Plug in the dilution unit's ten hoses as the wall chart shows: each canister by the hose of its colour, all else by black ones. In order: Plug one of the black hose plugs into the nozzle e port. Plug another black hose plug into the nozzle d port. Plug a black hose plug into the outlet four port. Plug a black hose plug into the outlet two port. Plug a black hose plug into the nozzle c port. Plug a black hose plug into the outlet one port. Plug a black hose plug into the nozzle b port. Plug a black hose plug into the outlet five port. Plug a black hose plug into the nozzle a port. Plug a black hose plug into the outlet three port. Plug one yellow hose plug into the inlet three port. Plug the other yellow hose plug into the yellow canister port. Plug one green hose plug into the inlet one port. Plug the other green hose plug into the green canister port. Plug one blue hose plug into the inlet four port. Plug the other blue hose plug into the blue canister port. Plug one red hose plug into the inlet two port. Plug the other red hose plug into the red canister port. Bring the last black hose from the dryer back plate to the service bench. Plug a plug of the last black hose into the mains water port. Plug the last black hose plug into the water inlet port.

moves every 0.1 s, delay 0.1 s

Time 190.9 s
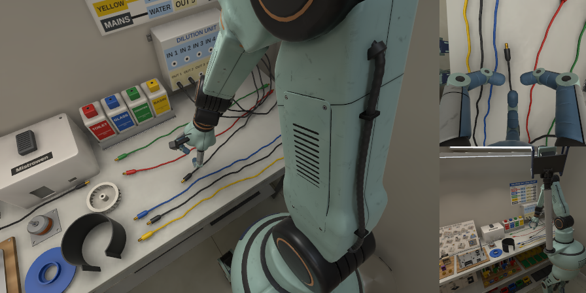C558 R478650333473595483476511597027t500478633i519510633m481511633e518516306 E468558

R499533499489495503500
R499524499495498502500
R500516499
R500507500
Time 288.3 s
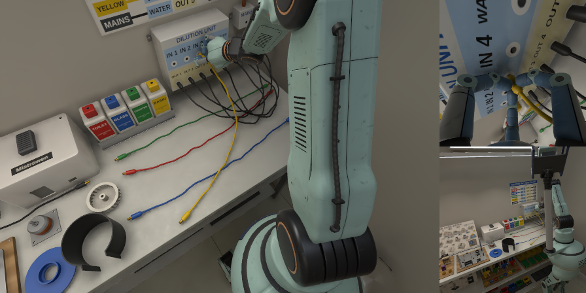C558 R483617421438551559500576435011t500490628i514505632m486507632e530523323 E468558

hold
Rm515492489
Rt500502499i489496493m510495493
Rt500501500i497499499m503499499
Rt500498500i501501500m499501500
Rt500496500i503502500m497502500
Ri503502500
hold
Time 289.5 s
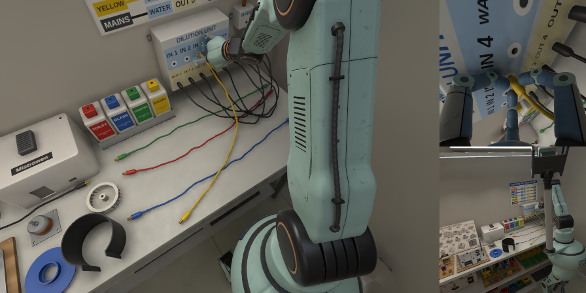C558 R483616421438551560500576435018t500486628i517507632m484509632e530523323 E468558

R502502493511505507500t500498501
R504503492513506508500t500497502i500501500
R504503492514507508500
R503502492514507508500m500501500
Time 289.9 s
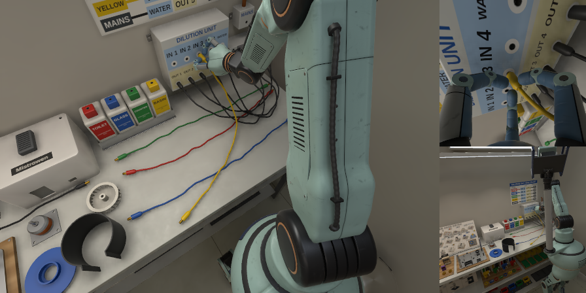C558 R484617419439534571487585448020t500484630i518508632m483508632e530524324 E468558

R503502492514507508500t500498501i500501500
R503503493514506508500t500498502m500501501
R504503493512506508500
R502501496507503505500t500499501
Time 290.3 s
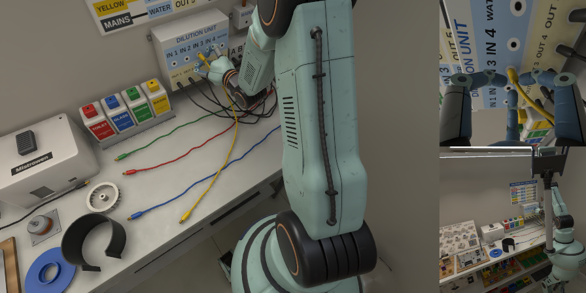C558 R486617415445509583471591470022t500481632i517509632m483510632e526531330 E468558

Ri500501500
hold
Rt500499500
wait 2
Rt500505500i496498500m505497500
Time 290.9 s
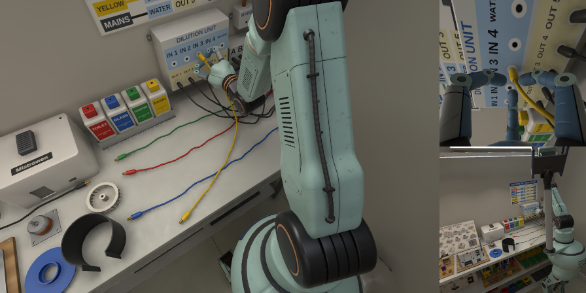C558 R486617415445506583469591473023t500480632i517510633m483510633e526532331 E468558

hold
Ri496498500
Rt500504500i496498500m505497500
Ri496497500m505497500
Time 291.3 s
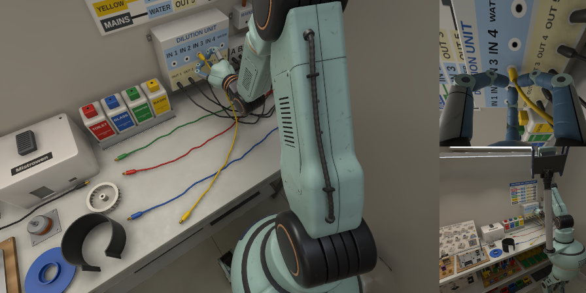C558 R486617415445506583469591473014t500485632i514508633m488507633e526532331 E468558

Rt500504501i496497500
Rt500504501i495497500m505497500
Rt500504500m505497499
Rt500505499i495498499m506497499
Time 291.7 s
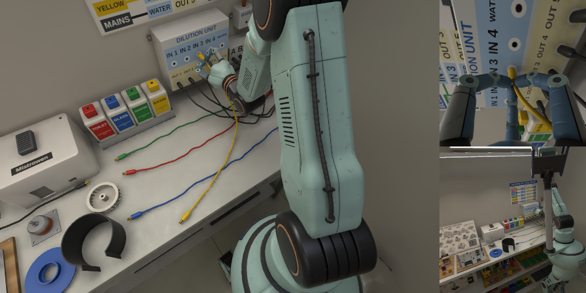C558 R486617415445506583469591473005t500490633i511505633m492504634e526532331 E468558

Rt500505500i499500499m502500499
R499500502t500505500
R498500503t500506500
R496501505t500506500
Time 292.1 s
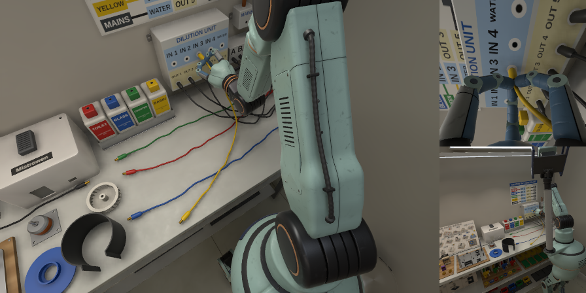C558 R486617415445506583469591473002t500495633i511506634m492505634e526532331 E468558

R495501507t500502498i495497497m506496496
R495500509t500504496i490494494m510493493
R494500510t500507494i486491490m514490489
R493500511t500507495i487492491
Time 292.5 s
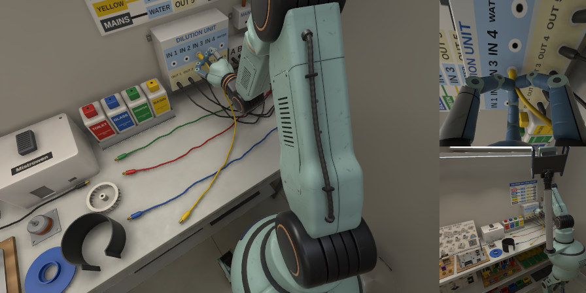C558 R485617417445507583469591472001t500496631i510506633m493506633e525533332 E468558

R492500513m513491491
R491501515
R492501513
R491501514
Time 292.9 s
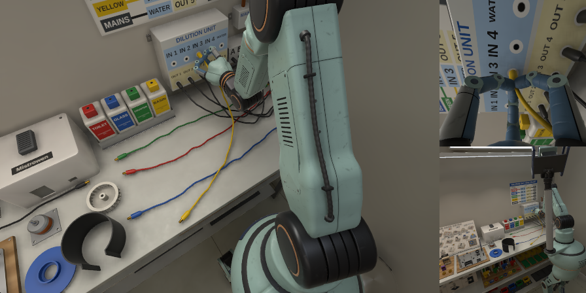C558 R484617419445507583469591472000t500496631i510506632m492505632e524533333 E468558

R491501514
Ri488493493
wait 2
R496501506t500507497i489493493m512492493
R500500500t500499500i495497497m506496497
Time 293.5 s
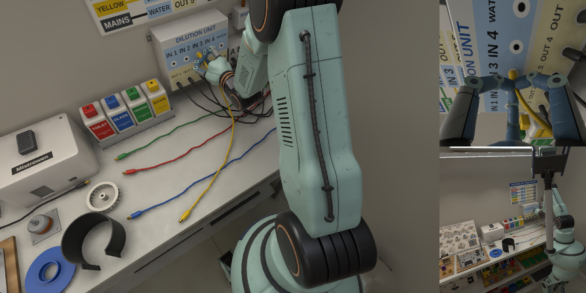C558 R484616419445507583469591472000t500496630i510506631m492506631e524533333 E468558

R501500498t500489502i503502500m495502500
R501500498t500483503i508505501m489505501
R502500498t500483502i509506501m488507501
R503500496t500491500i508506501
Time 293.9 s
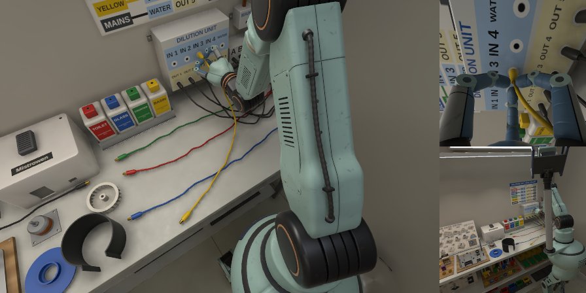C558 R485616417445506583469591473016t500484633i514508632m487507632e525532331 E468558

R504498495i503502500m496502500
R505496494m499500500
R511488490
R516482483499501501500m501500500
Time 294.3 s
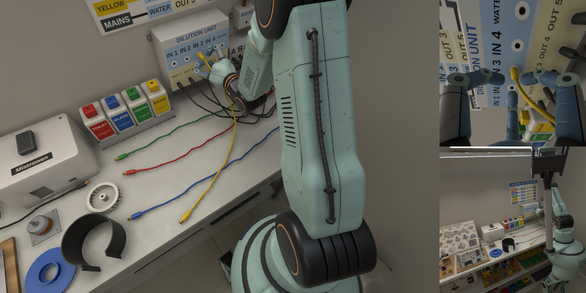C558 R488615414445506583469591473028t500478632i519511632m481511632e526531330 E468558

R516485474493504504500
R510493467486506507500
R503501466480508511500
R499507467477510513500
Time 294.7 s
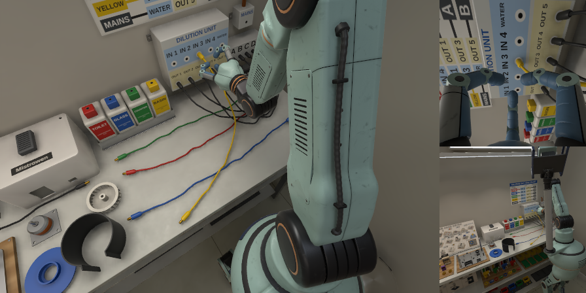C558 R493610402450515585460583462028t500478632i519511632m481511632e529521320 E468558

R496510470477511514500
R494512470477511514500
R491514473477511514500
R487516476477511515500
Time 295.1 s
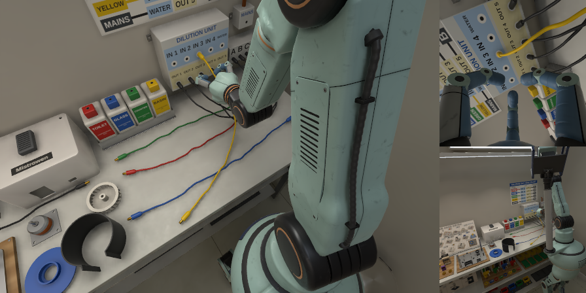C558 R492616389458534584437555446027t500478632i519511632m482511632e527514307 E468558

R485517477478512515500
R484516476478513514500
R486515475478513514500
R488514474479514514500
